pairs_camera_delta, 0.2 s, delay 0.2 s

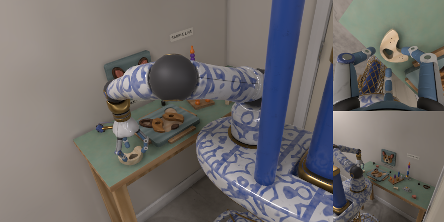R -129 148 883, 13 84 52, 48 -51 71, 67, tips 0 -42 146, 36 20 146, -36 21 147. Base. Camera 622, -12 -84 -52

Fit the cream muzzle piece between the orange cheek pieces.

position x=+3 y=+17 z=+11 rotation rx=-0.1 ry=-0.4 rz=-0.2 grip=+2 thumb thumb_x=+0 thumb_y=-1 thumb_z=+0 index index_x=+1 index_y=+1 index_z=+0 middle middle_x=-1 middle_y=+1 middle_z=+0
